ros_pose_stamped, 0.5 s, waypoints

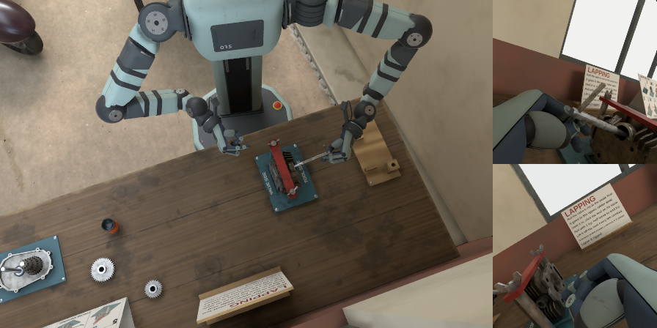R 378 -15 101, 28 94 -17, 96 -29 -1, 0, tips 17 37 67, 15 40 104, 5 37 62, -8 34 55. L 450 209 108, 19 -94 -30, -97 -12 -23, 0, tips 13 -51 97, 19 -37 103, 4 -26 96, -9 -37 46. Base. Camera 834 -45 1335, -31 2 -95, 13 99 -2
right_pose: {position: {x: 0.3783, y: -0.0149, z: 0.1005}, orientation: {x: -0.616, y: -0.453, z: -0.513, w: 0.389}}
right_gripper: {position: 0.0000}
right_thumb: {thumb_x: 0.0174, thumb_y: 0.0372, thumb_z: 0.0673}
right_index: {index_x: 0.0147, index_y: 0.0401, index_z: 0.1042}
right_middle: {middle_x: 0.0051, middle_y: 0.0368, middle_z: 0.0621}
right_ring: {ring_x: -0.0081, ring_y: 0.0341, ring_z: 0.0553}
left_pose: {position: {x: 0.4495, y: 0.2091, z: 0.1080}, orientation: {x: 0.557, y: -0.584, z: 0.499, w: 0.317}}
left_gripper: {position: 0.0000}
left_thumb: {thumb_x: 0.0126, thumb_y: -0.0515, thumb_z: 0.0971}
left_index: {index_x: 0.0187, index_y: -0.0366, index_z: 0.1030}
left_middle: {middle_x: 0.0037, middle_y: -0.0256, middle_z: 0.0956}
left_ring: {ring_x: -0.0086, ring_y: -0.0366, ring_z: 0.0464}
base: {forward: 0.0000, left: 0.0000, turn_left: 0.000}

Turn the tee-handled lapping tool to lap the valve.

right_pose: {position: {x: 0.3773, y: -0.0137, z: 0.1009}, orientation: {x: -0.616, y: -0.453, z: -0.514, w: 0.389}}
right_thumb: {thumb_x: 0.0178, thumb_y: 0.0370, thumb_z: 0.0675}
right_index: {index_x: 0.0149, index_y: 0.0395, index_z: 0.1040}
right_middle: {middle_x: 0.0052, middle_y: 0.0368, middle_z: 0.0620}
right_ring: {ring_x: -0.0081, ring_y: 0.0341, ring_z: 0.0552}
left_pose: {position: {x: 0.4397, y: 0.2100, z: 0.1149}, orientation: {x: 0.708, y: -0.380, z: 0.385, w: 0.454}}
left_thumb: {thumb_x: 0.0196, thumb_y: -0.0716, thumb_z: 0.0819}
left_index: {index_x: 0.0135, index_y: -0.0209, index_z: 0.0930}
left_middle: {middle_x: 0.0033, middle_y: -0.0234, middle_z: 0.0938}
left_ring: {ring_x: -0.0085, ring_y: -0.0363, ring_z: 0.0467}
base: {forward: 0.0000, left: -0.0001, turn_left: 0.000}
